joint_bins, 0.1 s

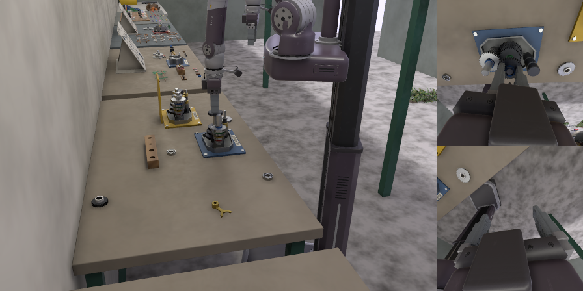R joints 54 26 -3 134 1 23 -55, 240 -434 311, 0 0 -100, 0 -100 0, 94. L joints -31 29 49 94 -1 8 40, 328 29 144, 0 1 -100, 15 -99 -1, 24. Torso joints 922. Base. Camera 61 1400 648, 17 -89 -43, -98 -18 -1

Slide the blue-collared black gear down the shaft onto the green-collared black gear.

128 128 128 128 128 128 128 255 128 130 128 127 128 127 128 0 128 128 128 128
